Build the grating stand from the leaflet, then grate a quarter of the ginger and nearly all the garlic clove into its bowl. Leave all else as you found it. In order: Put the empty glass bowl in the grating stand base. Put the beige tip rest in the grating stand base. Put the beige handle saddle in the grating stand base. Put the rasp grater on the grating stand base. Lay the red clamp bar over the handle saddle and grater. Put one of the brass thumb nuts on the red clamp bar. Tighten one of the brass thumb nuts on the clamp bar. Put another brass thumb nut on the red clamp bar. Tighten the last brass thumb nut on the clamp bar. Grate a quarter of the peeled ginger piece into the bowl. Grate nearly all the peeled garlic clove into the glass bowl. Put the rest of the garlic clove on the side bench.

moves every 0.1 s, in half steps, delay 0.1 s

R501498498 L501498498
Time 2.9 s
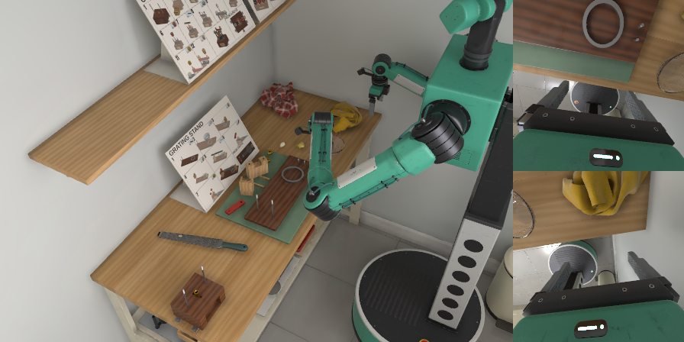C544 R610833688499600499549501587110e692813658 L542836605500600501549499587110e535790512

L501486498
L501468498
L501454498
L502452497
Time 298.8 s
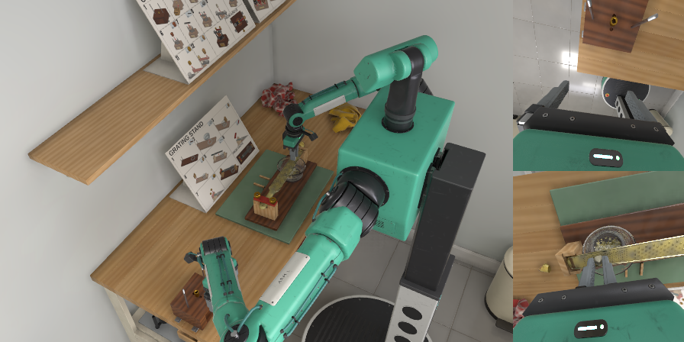C544 R516842623499600499454499411015e604762644 L454822451500600501550499586110e480739366

R504492505
R487492470
R470492438
R460496422
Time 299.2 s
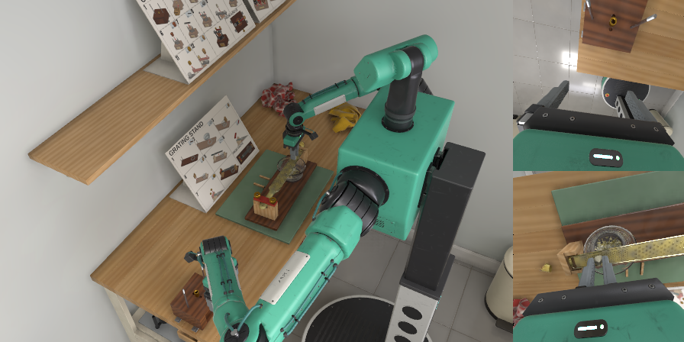C544 R515842621499600499454499411015e605762644 L454822452500600501550499586110e480739366

R461500425
R477506454
R494510486
R508508511
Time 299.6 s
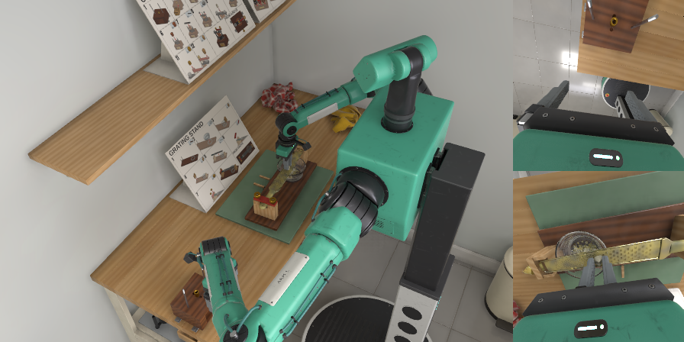C544 R508842608499600500454500411015e595767642 L454822451500600501550499586110e480738366

R515506522
R519506528
R518506530
R516506529
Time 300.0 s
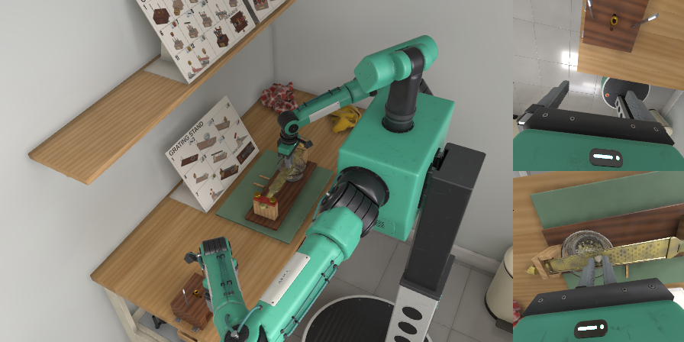C544 R511842612499600499454499411015e597767642 L454822451500600501550499586110e480738366

R518506530
R519506528
R519506528
R519506528
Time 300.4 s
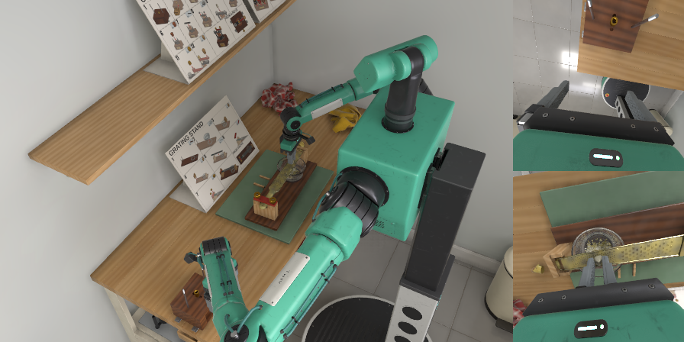C544 R513842617499600499454499411015e601765643 L454822451500600501550499586110e480739366

R518506530
R517506527
R517506527
R513506518
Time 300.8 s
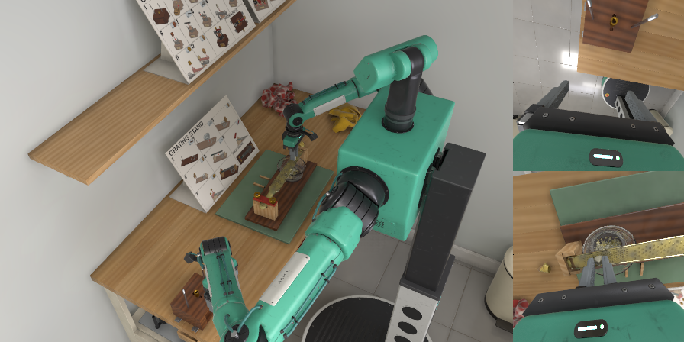C544 R516843622499600499454499411015e605763644 L454822451500600501550499586110e480739366

R507504508
hold
hold
hold
